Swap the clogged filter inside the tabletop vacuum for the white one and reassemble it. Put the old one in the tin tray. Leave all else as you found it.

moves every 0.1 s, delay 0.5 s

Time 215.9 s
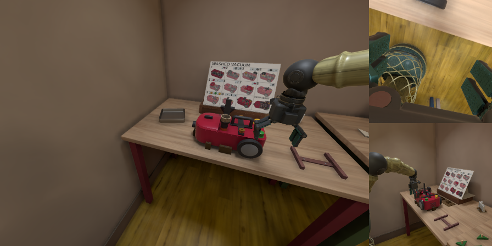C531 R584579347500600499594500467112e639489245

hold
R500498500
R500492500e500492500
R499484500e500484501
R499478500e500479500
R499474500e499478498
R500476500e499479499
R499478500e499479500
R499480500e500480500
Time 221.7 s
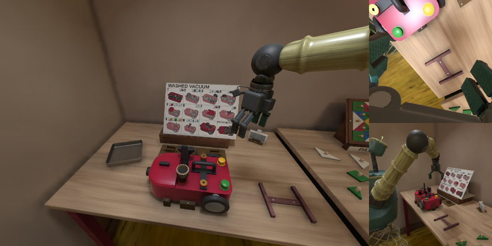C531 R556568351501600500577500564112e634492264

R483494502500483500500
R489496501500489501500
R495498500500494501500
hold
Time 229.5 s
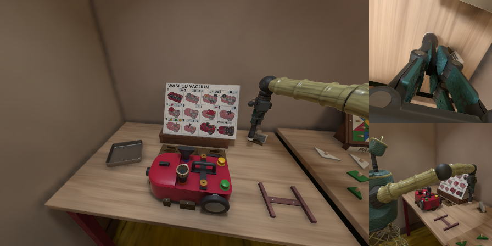C531 R612611424500600500513500599010e635541307

hold
R500500500
R500502500500500500497
R499504500500500500497
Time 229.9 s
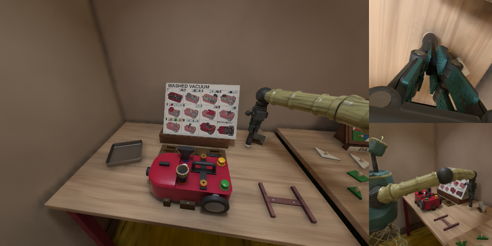C531 R612621425500600501513500599010e635544308

R499505500500500500497
R500505500500500500497
R500505500500500500497
R500505500500500500497
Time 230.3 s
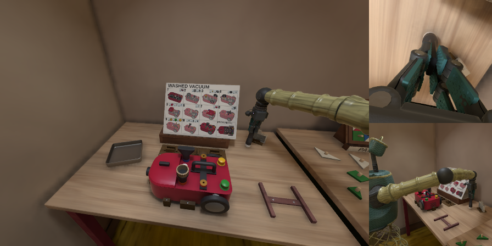C531 R612621425500600501513499599010e636544308

R499500500
R499500500500500500497
hold
hold
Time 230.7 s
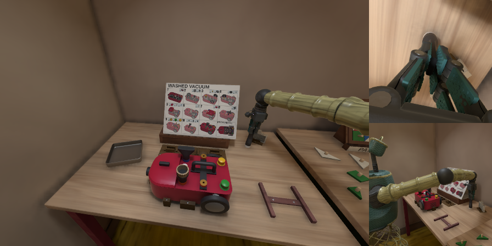C531 R612624425500600500513500599010e636545308

hold
hold
R500500501500500500515
hold
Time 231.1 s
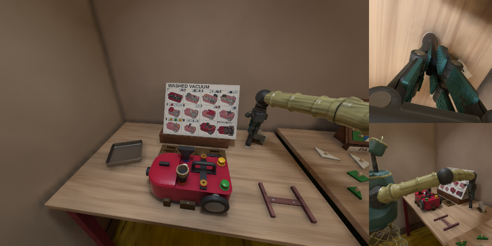C531 R612624425500600501513499599010e636545308

hold
R499499500
hold
hold
hold
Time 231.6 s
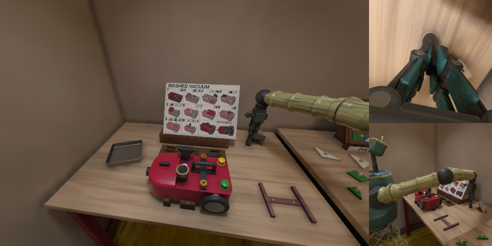C531 R612624425500600501513499599012e636545309

R500488500
R499475499500500500526
R498462498
R498455497e497482495
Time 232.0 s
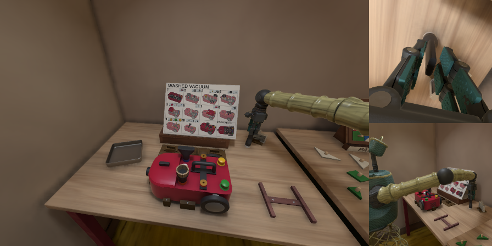C531 R612624425500600501513499599025e636545309

R497450496e497481494
R497448493e496478493
R495448492e495477493
R494447491e495477492
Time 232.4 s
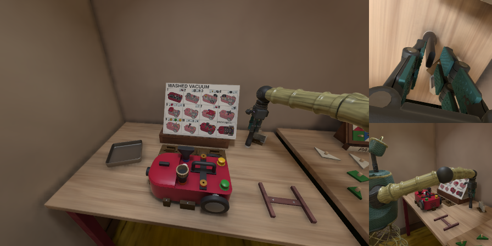C531 R612614425500600501513499599039e634540307

R491451486e497477489
R487460478e502477484
R481476467e511480477
R476492458e518485472
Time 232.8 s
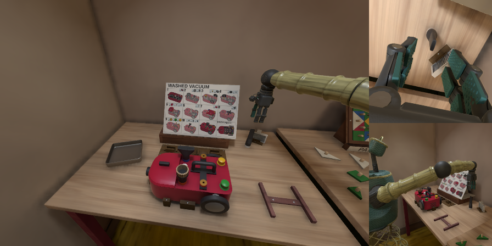C531 R611594423500600501513499599051e634533305

R473503454499500500500e519488470
R472506455e516490473
R466509462e510493482
R459512469e503494491
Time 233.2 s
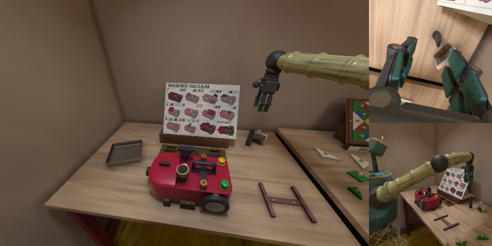C531 R605575413500600501513499599051e635521296

R454514478e495494501
R450513484e489494508
R448513486e486494511
R449513486e484494512
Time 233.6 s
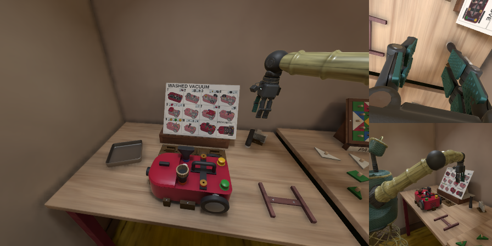C531 R594576396500600501513499599051e641517286

R449513486e483494513
R449513486e481494514
R449512486e480494515
R450512486e478495516
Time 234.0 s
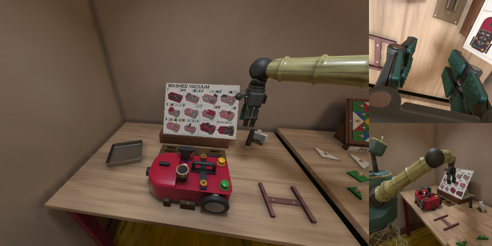C531 R571582386501600501513499599051e638513286

R450512486e476494516
R449513486e474495517
R449512486e473495517
R449512486e471495517
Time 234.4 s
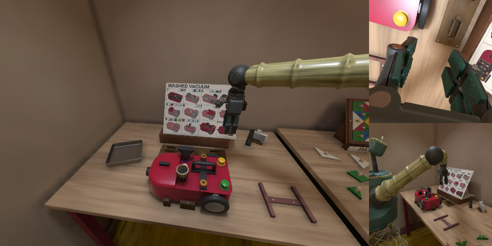C531 R551587380501600500513500599051e631510291

R450512486e470496517
R453512486e470497516
R461510489
R472506492
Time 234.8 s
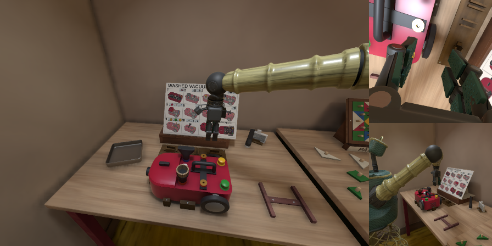C531 R529592374501600500513500599051e620508298

R486503496
hold
hold
hold
